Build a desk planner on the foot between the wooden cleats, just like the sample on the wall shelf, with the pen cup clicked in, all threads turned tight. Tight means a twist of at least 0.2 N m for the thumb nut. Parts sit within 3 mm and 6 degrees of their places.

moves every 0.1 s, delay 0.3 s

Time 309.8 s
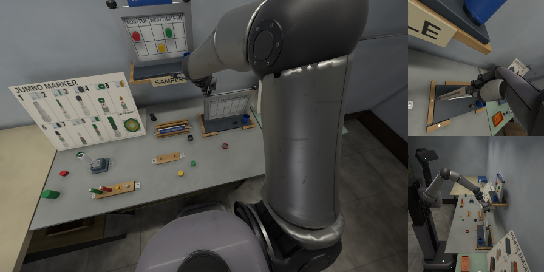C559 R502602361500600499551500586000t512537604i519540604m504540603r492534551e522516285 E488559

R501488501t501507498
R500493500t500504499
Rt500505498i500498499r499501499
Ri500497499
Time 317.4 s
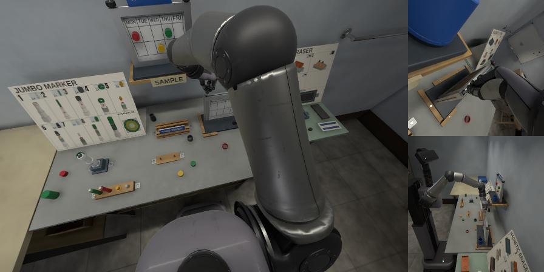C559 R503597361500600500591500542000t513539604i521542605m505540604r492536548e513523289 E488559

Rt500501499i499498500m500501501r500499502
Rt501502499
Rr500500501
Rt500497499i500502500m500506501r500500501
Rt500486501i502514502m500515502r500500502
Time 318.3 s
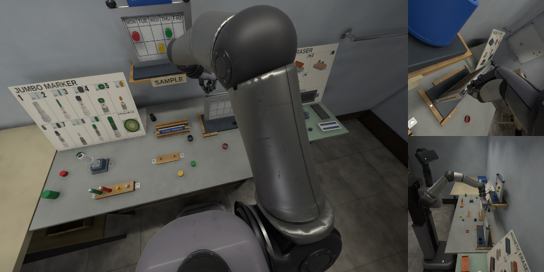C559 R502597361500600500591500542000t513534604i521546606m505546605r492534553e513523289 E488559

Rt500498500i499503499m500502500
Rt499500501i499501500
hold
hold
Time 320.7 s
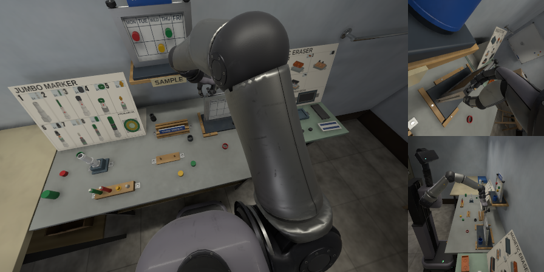C559 R503601361500600500591500542026t513520605i520558606m505559605r492534555e512524290 E488559

Rt500505500i500494500m500495500
Rt500505500i500494500m500495500
Rt500506500i500494500m500495500
Rt500506500i500494500m500495500
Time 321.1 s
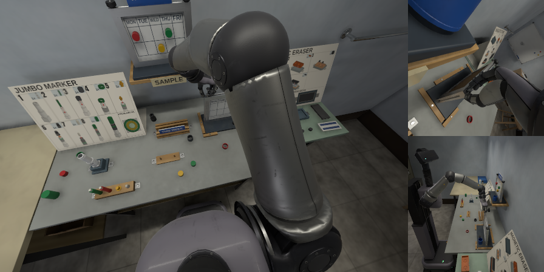C559 R503601361500600500591500542013t513526605i520551606m505553605r492534555e512524290 E488559

Rt500506500i500494500m500495500
Rt500506500m500494500
Rt500502499m500499499
Rt501507497i499496498m500498498r500500499
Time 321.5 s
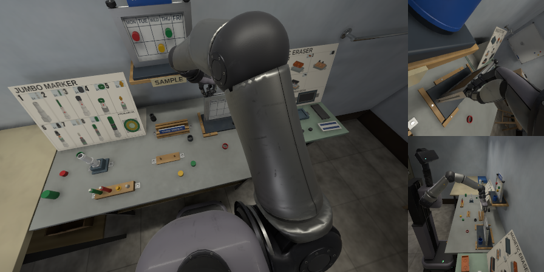C559 R503601361500600500591500542001t513532605i520545606m505547606r492534555e512524290 E488559

R500500499t501511496i498495498m499497498r500500497
Rt501512495i498495498m499496498
Rt502513495i499497498
Rt503514494i499498499m500497498r500500498
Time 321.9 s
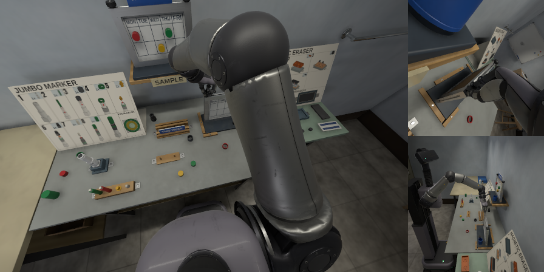C559 R502601361500600500591500542000t512535604i519539604m505544604r492534554e512524290 E488559

Rt503514493i499497498m500497498r500500498
Rt503514494r500500498
Rt504515494m500496498r500500498
R502499500500499500500
R502499500500492500500t503507497i501505502m500502500r499500500
R502499500501484500500t502493500i502516503m500512502r500500503
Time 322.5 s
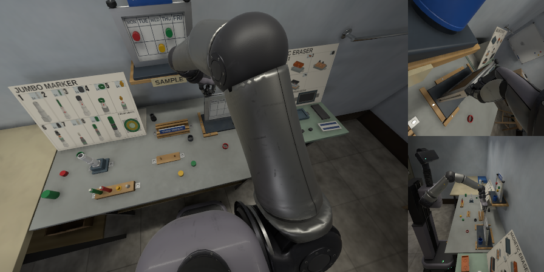C559 R502601361500600500591500542000t510537603i518536603m505541603r492534551e512524290 E488559

R502499500501478500500t503482501i503522502m500517502r500499505e513488492
R502499500500475500500t503480501i502521501m501518502r500500505
R501499499500474500500t501486501i500514500r500500503
R499499499500474500500t500506500i499496500m500496500
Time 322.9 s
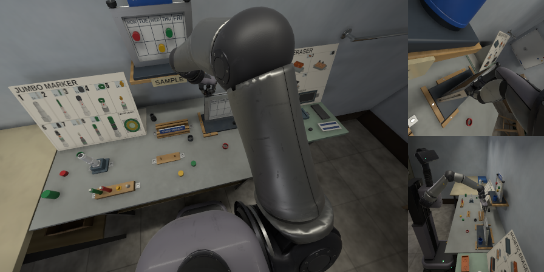C559 R503601361500600500584500554007t512530604i520548606m505551605r492534552e514522288 E488559

R499498499500474500500t500509500i499494500m500495500
R499499499500475500500i500493500m500495500
R500499499500482500500t500505500i500493500m500495500
Rt500504500m500495500
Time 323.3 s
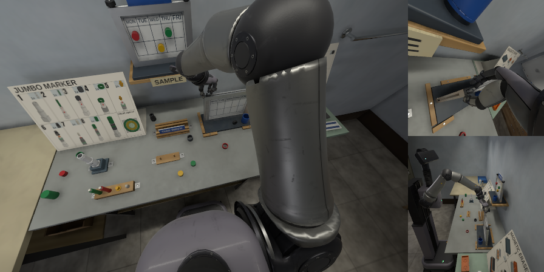C559 R503601361500600500564500576018t513525605i520554606m505556605r492534555e519518286 E488559

Rt500504500i500493499m500495500
R499499499t500504500i500493499m500495500
Rt499504500m500495500
Rt499504500m500495500
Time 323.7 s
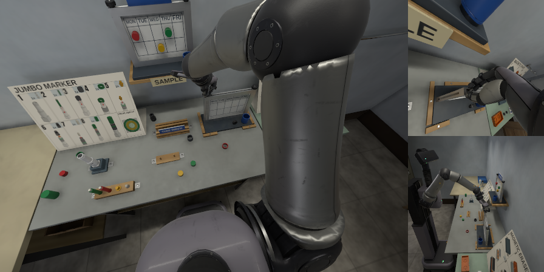C559 R502601361500600500552500586007t513530605i520547606m505551605r492534555e522516285 E488559

Rt500505500m500495500
Rt500504498m500498499
Rt501511495i498495498m499496497r500500498
R500500500500509500500t502518491i497491496m499493495
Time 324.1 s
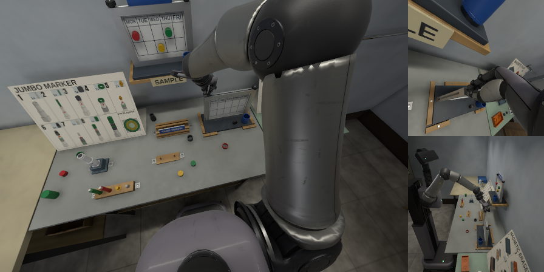C559 R502601361500600500552500586000t513533605i520543605m505545606r492534555e522516285 E488559

R500499500500525500500t503520490i497491496m499492495r500500497e485509506
R501499501501539500500t503521489i498491496m500493496
R501499501501548500500t504523488i498491495m500494497r500500498
R501498501500542500500t505525486i497490495m499493496r500500498
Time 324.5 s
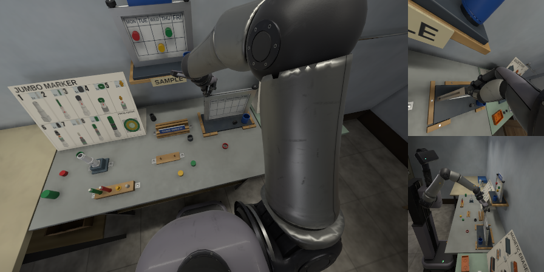C559 R502601361500600499556501583000t512537603i519539604m505541602r492534554e521516285 E488559

R501498501500528500500t504525486i497492496r500500498e489515511
Rt504525486r500500498
Ri496490495r500501498
Rt504526486i498489494r500501498
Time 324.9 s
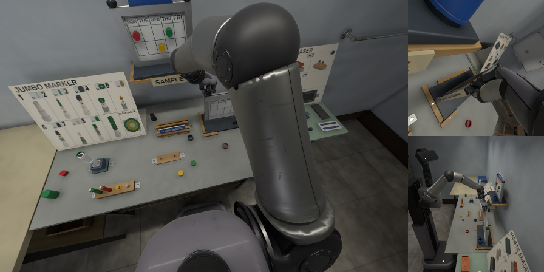C559 R502601361499600500589501546000t513538603i519538604m506540602r492534551e513523289 E488559

Rm498493496r500501498
Rt503523488i497491496m498494497
R503497501t503518491i498494497m499496498r500501499
R504494501t503514494i499495498m500498499r500501499
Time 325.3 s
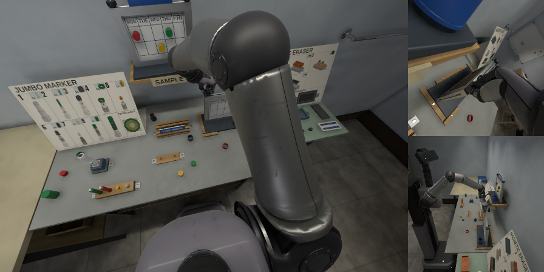C559 R502601361499600500591501542000t512538603i519538604m506540602r492535548e513524290 E488559

R504490500t503511496i500496499m501499500
R503487501t502510496i500497499m500499500
R503487501t502509497
R502489500t501505498i499498499m500501501
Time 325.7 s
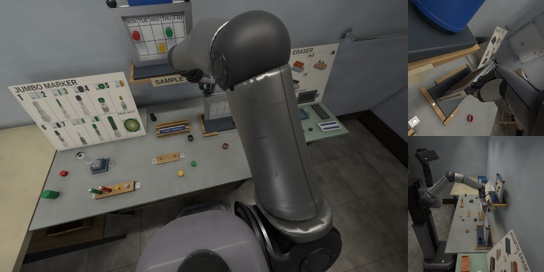C559 R502600361499600500591501542000t512538603i519538604m505540602r492536547e513524290 E488559

Rt501505498i499499499r500500501
Rt501506498m500499500
Rt501506498m500499500
hold
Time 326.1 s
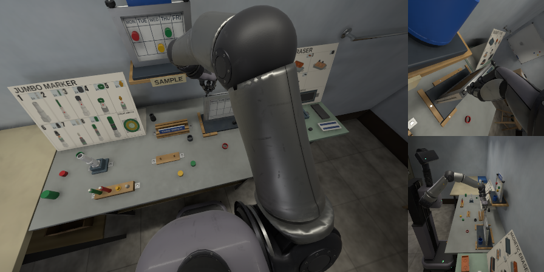C559 R502597361500600500591500542000t512538603i519539605m505541603r492536547e513523289 E488559

hold
Rt501502500i500501500m500501501
Rt500501499i501501500m500502501r500499501
Ri501502500r500499502
Rt500497500i503508503m500506502r500499503
Rt499486501i503515503m500515503r500499504
Rt499477501i503523502m499519502r500499505
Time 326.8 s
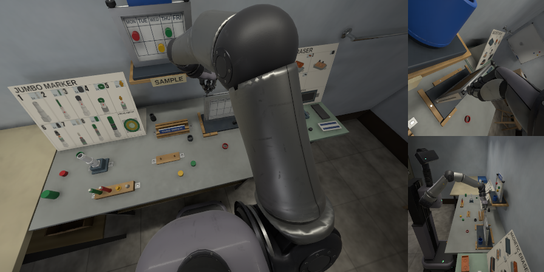C559 R502596361500600500591500542000t512537604i520539604m505542604r492535549e513522289 E488559

Rt500479500i500521500m500519500r500499504
Ri500514498r500500503
Ri498507498m500506499
Rt500498500m500501500r500500501
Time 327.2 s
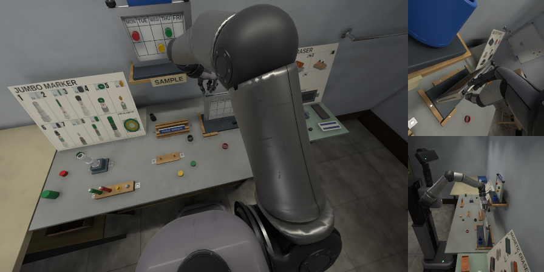C559 R502596361500600500591500542022t511522605i523555608m504557606r492534553e513522289 E488559

hold
Rt501501501i499499500m501499500
hold
Rt501501500
hold
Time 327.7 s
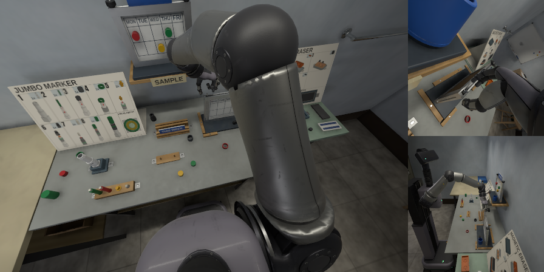C559 R502596361500600500591500542039t512513605i520565605m505565606r492534556e513522289 E488559

hold
R500500499
R500501499
R500503499
R499506499
R499508499
R500510499
R500509499
R500507499
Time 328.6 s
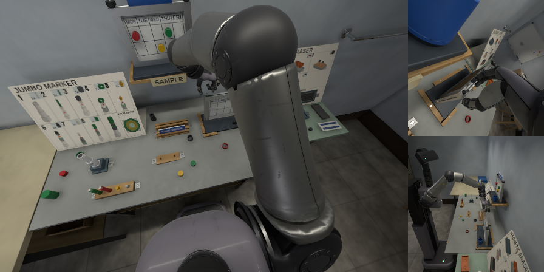C559 R502598361499600500591500542038t513514604i520564606m506565605r492534556e513523289 E488559

hold
hold
hold
hold
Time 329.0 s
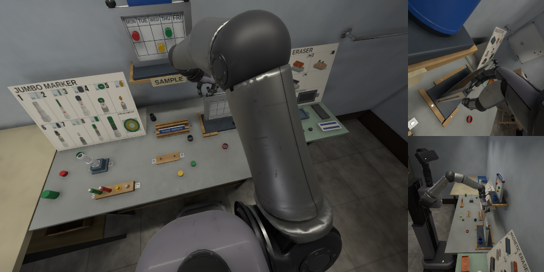C559 R503601361500600500591500542038t513514604i520564606m506565605r492534556e512524290 E488559

Rt500505500i500495500m500495500
hold
Ri500494500m500494500
Rt500504500i500494500m500494500
Rt500504500i500494500m500494500
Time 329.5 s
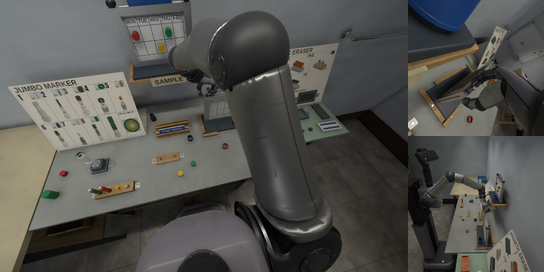C559 R503601361500600500591500542031t513517604i520561606m506561605r492534556e512524290 E488559

Rt500504500i500494500m500494500
Rt500504500i500494500m500494500
Rt500504500i500494500m500494500
Rt500504500i500494500m500494500
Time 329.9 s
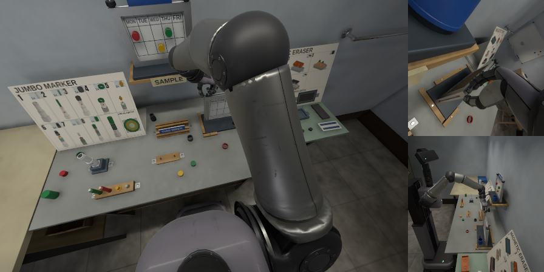C559 R503601361500600500591500542021t513521604i520555606m506555606r492534556e512524290 E488559

Rt500505500i500494500m500494500
Rt500505500i500493500m500494500
Rt500505500m500495499
Rt500505500
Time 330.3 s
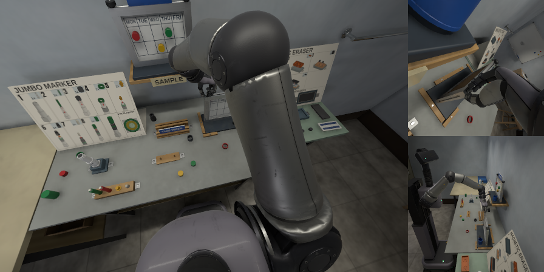C559 R503601361500600500591500542008t513526605i520547606m506547606r492534556e512524290 E488559

R499500499t500505500
Rt500505500
Rt500502500
Rt500507497i498495498m499496498r500500499
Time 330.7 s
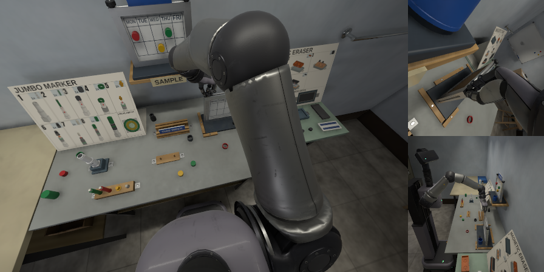C559 R503601361500600500591500542000t513532605i520543606m506543605r492534556e512524290 E488559

Rt501513495i498492497m499494497r500500497
Rt502516493i497491496m499492496
Rt502513495i498495498m500496498
R502499500500499499500r500500498
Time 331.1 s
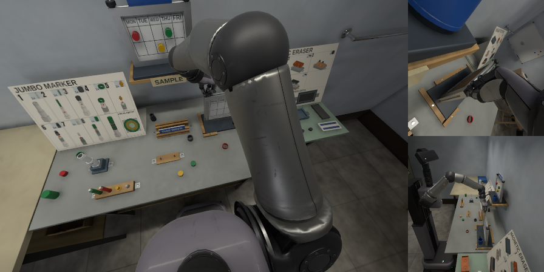C559 R502601361499600500591501542000t513535604i519539604m505540604r492534555e512524290 E488559

R502499500500492499500t501505497i501502500m500503500r500500499
R502498500500484500500t501492500i502512502m501513502r500500502
R502498500500478500500t500483501i503522502m501517502r500500504
R502498500500475500500t499481501i501517501m501519502r500500503e516486492
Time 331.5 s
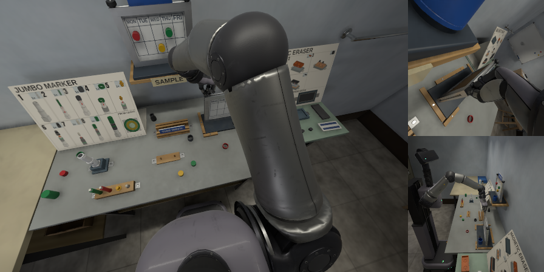C559 R502601361500600500590500544000t513536604i519539604m505539603r492534552e512524290 E488559

R500499499500474500500t499487501i499513499m499514501
R499499499500474500500t500506500i499495499m499496500
R499499499501474500500t500509500i499494500m499495500
R499499499500475500500i500495500m500495500
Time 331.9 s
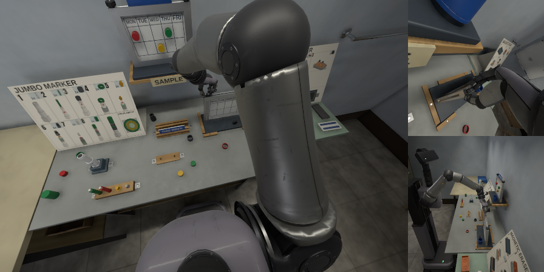C559 R503601361500600500575500566027t513519604i520558606m506559605r492534555e516520287 E488559

R500499499500482500500t500505500i500494500m500495500
Rt500504500i500495500
Rt500504500i500494500m500495500
Rt500504500i500494500m500495500
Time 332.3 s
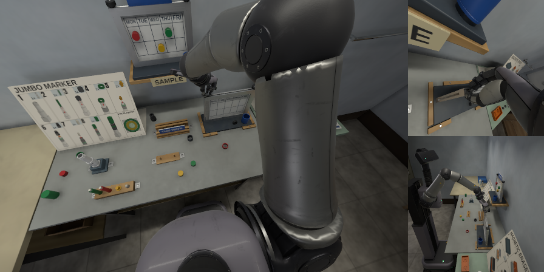C559 R502601361500600500554500584012t513528604i520552605m505553605r492534555e521517285 E488559

Rt500504500i500494500m500495500
Rt500504500i500495500m500495500
Rt500505500m500495500
Rt501510496i498494497m500496497r500500499
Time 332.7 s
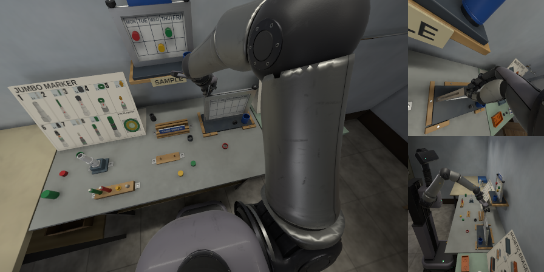C559 R503601361500600500552500586002t513532605i520546606m505547605r492534555e521516285 E488559

R499499499500509500500t502521490i497489495m499492494r500500497
R500499500500525500500t504528483i496487492m499489491e486509506
R501499501501539500500t504526485i497491495m499491495
R501499502501548500500t504526486i497492495m500491496r500500498
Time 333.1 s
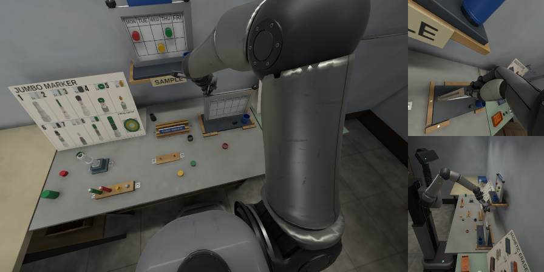C559 R502601361500600500553500585000t513536604i519537604m505541603r492534554e521516285 E488559

R501499502500542500500r500500498
R502499501500528500500r500500498
Rt505526485r500500498
Rr500500498
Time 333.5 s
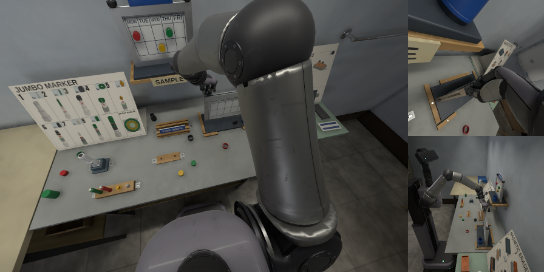C559 R502601361500600500585500552000t511538603i518536603m504538602r492534551e514522289 E488559

Rr500501498
Rr500501498
Rt505523487i498493496m500494496
R503497501t504518491i498495498m500496498r500501499
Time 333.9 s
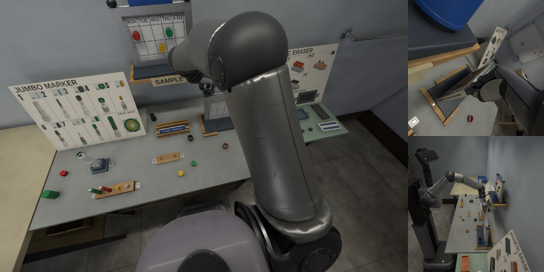C559 R502601361500600500591500542000t511538603i518536603m504538602r492534549e512524290 E488559

R503494501t503514494i499497499m500498499
R504490500t503511495i500497499m500499500r500501499
R503487500t503509496i501498499m501500500
R503486500t503508497i500499499m501500500
R502490500t502504499i501500500m501501501
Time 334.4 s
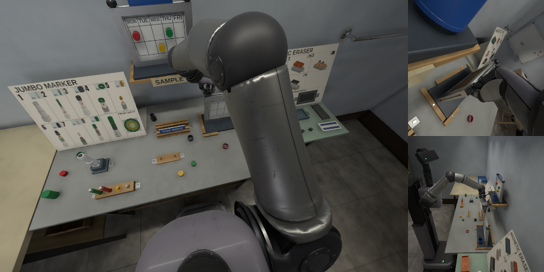C559 R502601361500600500591500542000t511538603i517537604m504538602r492536547e512524289 E488559

R500494500t502505499i500501500r500500501
Rt502505498
R499498499
Rt501505498
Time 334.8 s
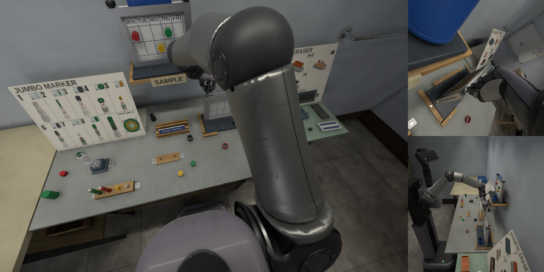C559 R503597361500600500591500542000t512538603i519538604m505539603r492536547e512523288 E488559

hold
Rt500501500i501502501m500502502r500500501
Rt500498500i502505501m500505502r500499501
Rt499488501i503512503m500514503r500499504
Rt499478501i502523502m500521503r500499505
Rt499475501i502524501m499522502r500499505
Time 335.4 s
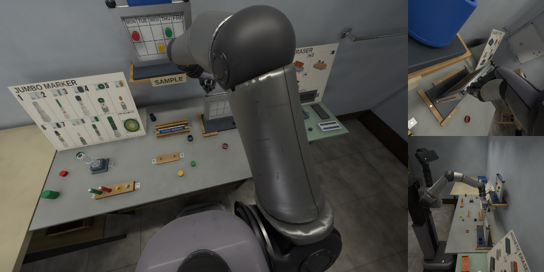C559 R503596361500600500591500542000t512538603i520540605m505540604r492536548e513523288 E488559

Rt500484500i501517499m500514500r500499504
Ri499509498
Rt501498500i499503499
hold
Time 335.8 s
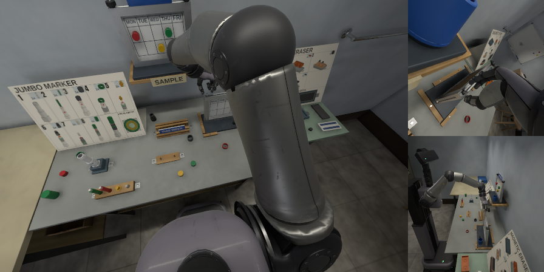C559 R503596361500600500591500542035t511515604i522562606m504563606r492534554e512523288 E488559

Ri499500500m500500499
Rt501501500i499499500m501499499
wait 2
R499500499
R499501499
R499503499e502501503
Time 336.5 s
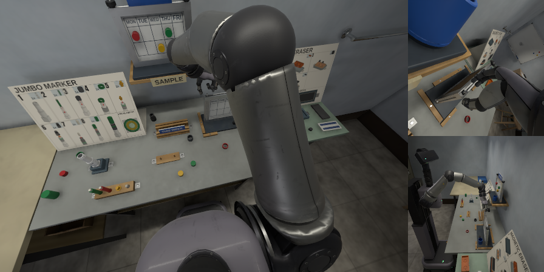C559 R503596361500600500591500542038t512514604i520564605m506565605r492534555e512523288 E488559

R500505499
R500508499
R500510499
R500509499
R500507499
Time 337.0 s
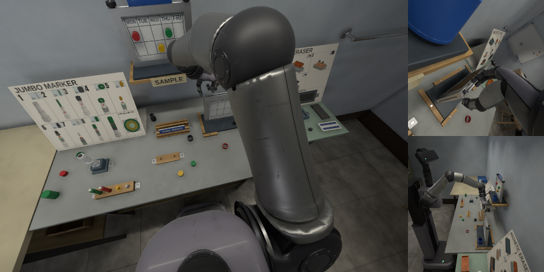C559 R502598361500600500591500542038t512514604i520564605m506565605r492534555e513523289 E488559

R500504499
hold
hold
hold
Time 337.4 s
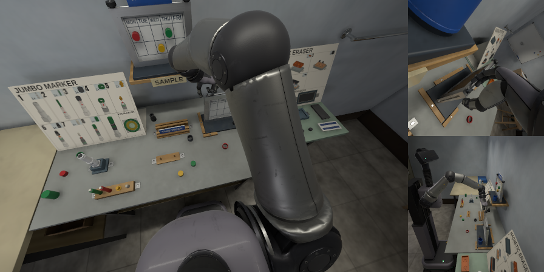C559 R503601361500600500591500542038t512514604i520564605m506565605r492534555e512524290 E488559

Rt500504500i500495500m500496500
Rm500495500
Rt500504500i500494500m500495500
Rt500504500i500494500m500495500
Rt500504500i500494500m500495500
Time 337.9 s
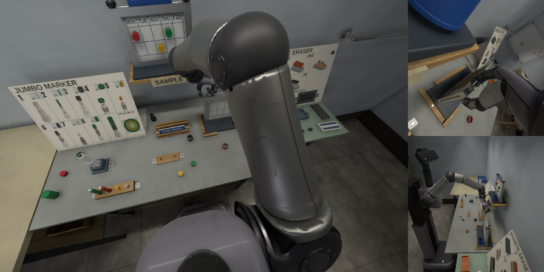C559 R503601361500600500591500542034t513516604i520562606m506563605r492534555e512524290 E488559

Rt500504500i500494500m500495500
Rt500504500i500494500m500495500
Rt500504500i500494500m500495500
Rt500504500i500494500m500495500
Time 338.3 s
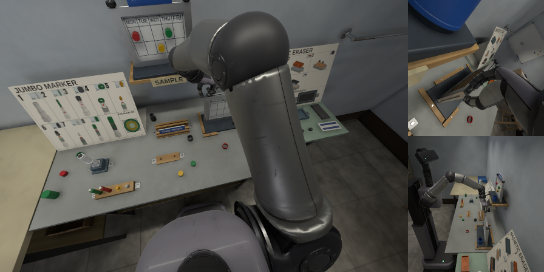C559 R503601361500600500591500542023t513520604i520555606m506557605r492534555e512524290 E488559

Rt500504500i500494500m500495500
Rt500504500i500494500m500495500
Rt500504500i499495499m500495500
Rt500505500i499496499m500495500
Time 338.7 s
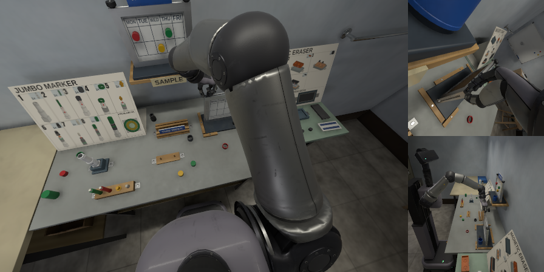C559 R503601361500600500591500542011t513525604i520547606m506550605r492534555e512524290 E488559

Rt500505500m500495500
Rt500505500
Rt500505500m500499500
Rt500502499m499499499
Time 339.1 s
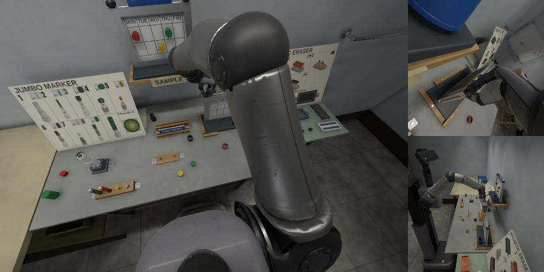C559 R503601361500600500591500542002t513530604i520543606m506545605r492534555e512524290 E488559

Rt500507497i499495498m499496498
Rt501512495i498492497m499493496r500500498
Rt501514495i498492497m499493497
Rt501510496i499496498m500496498r500500497
R501499500500496500500t501507497i499500500m500501500r500500499
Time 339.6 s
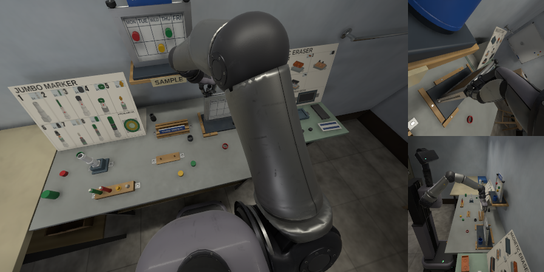C559 R502601361500600500591500542000t513534604i520541605m505541605r492534555e512524290 E488559

R502499500500488500500t500497500i501508502m501510502r500500501
R502498500500480500500t500486501i501518502m501516502r500500503
R501498500500476500500t499482501i501521501m500518502
R500499499500474500500t500485501m500516501
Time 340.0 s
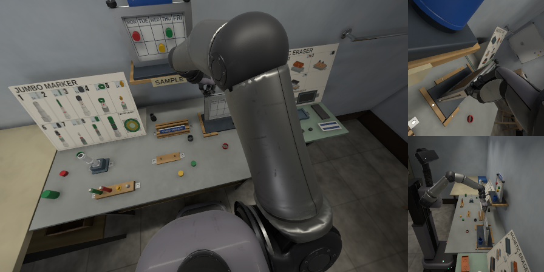C559 R502602361500600500590500544000t513536603i519540604m505538603r492534552e513524289 E488559

R499499499501474500500e516488493
R499499499501474500500t500508500i500493499m500495500
R499499499500474500500i500494500m500495500
R500499499500478500500t500508500i500494500m500495500
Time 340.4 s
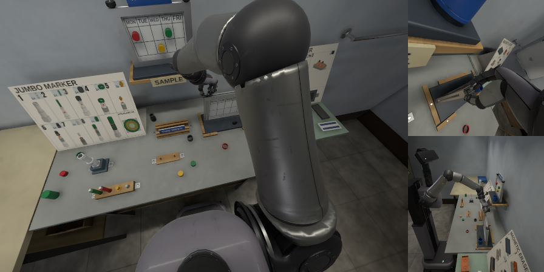C559 R503601361500600500575500566028t513519604i520560606m505559605r492534555e516519287 E488559

Rt500505500i500495500m500495500
Rt500504500i500494500m500495500
R499499499t500504500i500494500m500495500
Rt500505500i500494500m500495500
